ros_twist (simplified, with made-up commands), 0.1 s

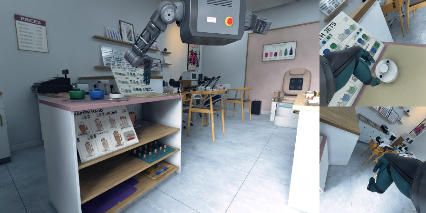R 544 -333 1260, 1 0 -100, 100 -1 1, 11, tips 17 29 107, 17 65 108, 7 44 74, -10 40 66. L 624 251 906, -1 1 -100, -100 1 1, 54, tips 15 -12 125, 24 -82 125, 6 -82 125, -10 -40 66. Base. Camera -900 531 916, 96 -25 -15, -25 -97 0

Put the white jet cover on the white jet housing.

right_twist: {linear: {x: 0.000, y: 0.000, z: 0.000}, angular: {x: 0.00, y: 0.00, z: 0.00}}
right_gripper: {position: 0.011}
right_thumb: {thumb_x: 0.000, thumb_y: 0.000, thumb_z: 0.000}
right_index: {index_x: 0.000, index_y: 0.000, index_z: 0.000}
right_middle: {middle_x: 0.000, middle_y: 0.000, middle_z: 0.000}
right_ring: {ring_x: 0.000, ring_y: 0.000, ring_z: 0.000}
left_twist: {linear: {x: 0.052, y: -0.063, z: -0.060}, angular: {x: 0.00, y: 0.00, z: 0.00}}
left_gripper: {position: 0.054}
left_thumb: {thumb_x: 0.000, thumb_y: 0.000, thumb_z: 0.000}
left_index: {index_x: 0.000, index_y: 0.000, index_z: 0.000}
left_middle: {middle_x: 0.000, middle_y: 0.000, middle_z: 0.000}
left_ring: {ring_x: 0.000, ring_y: 0.000, ring_z: 0.000}
cmd_vel: {linear: {x: 0.000, y: 0.000}, angular: {z: 0.00}}
